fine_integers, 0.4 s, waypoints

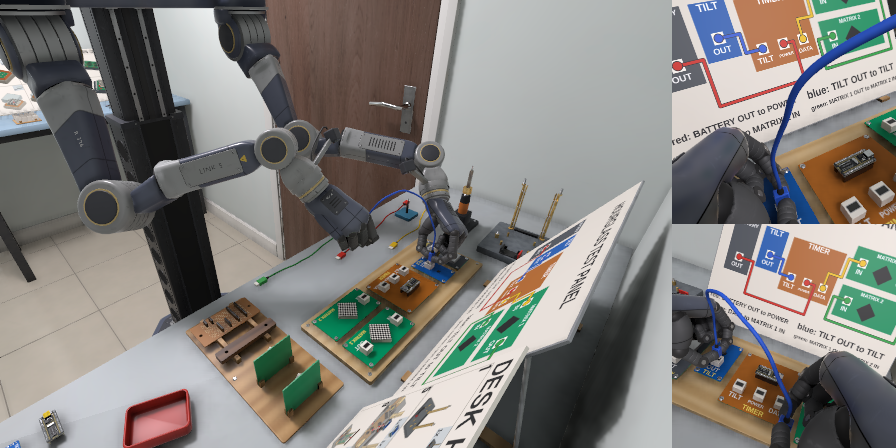R 568 88 102, 1 39 -92, 100 -1 0, 0, tips 19 35 107, 19 53 108, 6 45 63, -10 44 56, -22 42 50. L 665 212 33, 1 -50 -86, -99 13 -8, 0, tips 19 -35 106, 19 -54 108, 7 -45 63, -10 -43 56, -22 -42 51. Base. Camera 913 -362 491, -57 63 -53, 74 68 1
56840,8770,10233,-20124,-19947,-4126,0,1867,3510,10686,1881,5346,10838,609,4495,6253,-976,4350,5550,-2194,4176,5040,66532,21168,3274,17858,-20866,5688,0,1882,-3516,10583,1918,-5380,10799,655,-4522,6254,-998,-4301,5577,-2196,-4216,5063,0,0,0

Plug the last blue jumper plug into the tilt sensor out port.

56929,8788,10157,-20125,-19945,-4107,0,1987,5413,9490,2380,3445,9241,608,4462,6281,-989,4289,5576,-2141,4136,5068,66352,21022,2414,21266,-19556,4975,0,1991,-5509,9414,2303,-3496,9417,657,-4445,6305,-1010,-4325,5566,-2159,-4217,5054,-8,23,2
